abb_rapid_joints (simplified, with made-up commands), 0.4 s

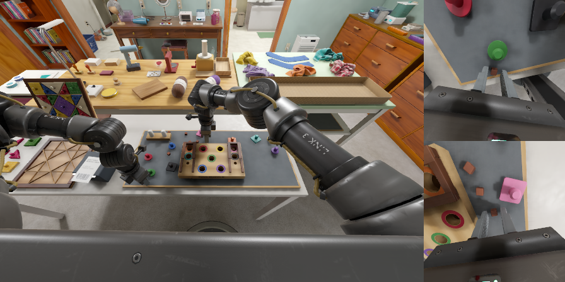R joints 87 -18 -121 42 -67 20 65, 591 35 33, 0 0 -100, 100 -1 0, 27. L joints 90 46 -120 133 -67 -19 144, 351 300 33, 0 0 -100, -47 -88 0, 28. Torso joints 698. Base. Head 1 53. Camera 124 1 626, 60 1 -80, 2 -100 0
T_ROB_R: MoveAbsJ [87.1,-17.7,-121.1,41.8,-67.0,20.2,64.7], v10, fine, tool0;
T_ROB_R: g_MoveTo 27.4;
T_ROB_L: MoveAbsJ [90.4,46.4,-120.2,133.0,-67.0,-19.4,144.3], v10, fine, tool0;
T_ROB_L: g_MoveTo 27.5;
Set_torso [698.4];
Set_base [0.0,0.0,0.0];
Set_head [0.9,53.0];

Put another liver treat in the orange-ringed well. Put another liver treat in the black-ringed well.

T_ROB_R: MoveAbsJ [87.0,-17.9,-121.2,41.6,-66.9,20.2,64.7], v10, fine, tool0;
T_ROB_R: g_MoveTo 10.4;
T_ROB_L: MoveAbsJ [90.4,46.4,-120.2,132.9,-67.0,-19.4,144.8], v10, fine, tool0;
T_ROB_L: g_MoveTo 10.5;
